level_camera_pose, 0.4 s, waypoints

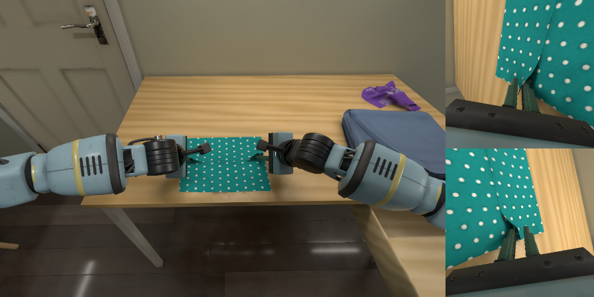R 120 476 424, -38 69 62, -1 -67 74, 17. L -117 480 416, 7 74 67, 1 67 -75, 10. Base. Head 0 47. Camera 1281, 0 73 68, 100 0 0
R530619356462569562499433574017 L471620354507574567501567425010 B500500500 E500500

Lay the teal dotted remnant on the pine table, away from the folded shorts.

R530617354462569562499433574017 L471618352507575566501566425020 E500499
